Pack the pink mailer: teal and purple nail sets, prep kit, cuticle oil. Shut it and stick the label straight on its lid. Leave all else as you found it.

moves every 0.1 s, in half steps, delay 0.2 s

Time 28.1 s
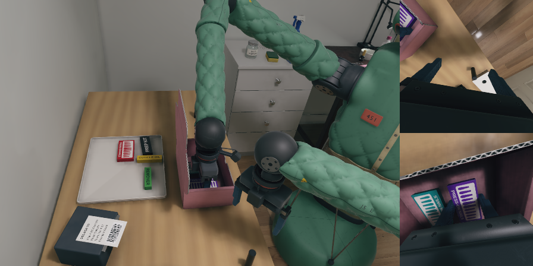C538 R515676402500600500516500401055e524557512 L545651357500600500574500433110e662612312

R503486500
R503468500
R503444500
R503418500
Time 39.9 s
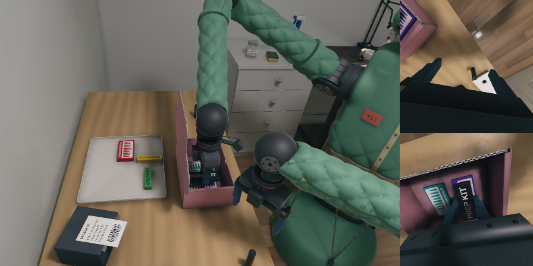C538 R515666402500600500516500401034e525554515 L545651357500600500574500433110e662612312

R504512502
hold
hold
hold
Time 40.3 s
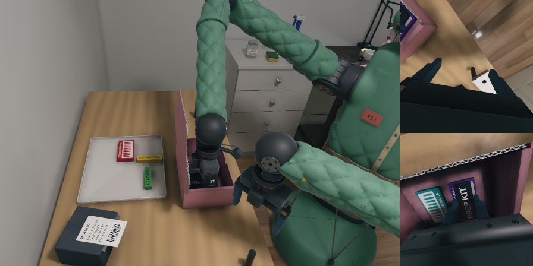C538 R515672402500600500516500401034e524556513 L545651357500600500574500433110e662612312

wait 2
R503494500
hold
R503496500500500500497
R503496500500500500497
R503496500500500500497
R503496500498500501497
R503498500498500501497
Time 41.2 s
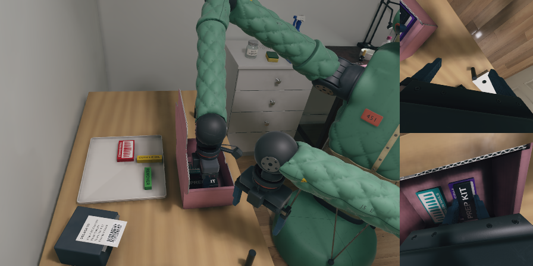C538 R515672402500600500516500401034e524556514 L545651357500600500574500433110e662612312

R503496500500500500497
R503496500500500500497
R503496500500500500497
R503496500500500500497
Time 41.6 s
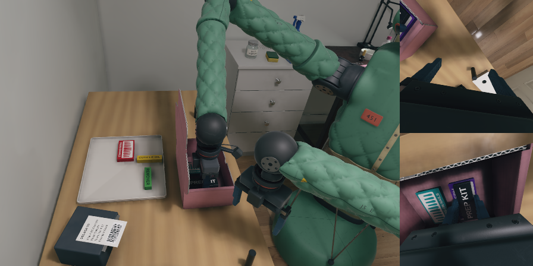C538 R515672402500600500516500401034e524556514 L545651357500600500574500433110e662612312

R503496500501500502513
hold
R503496500500500500500
hold
R501488502
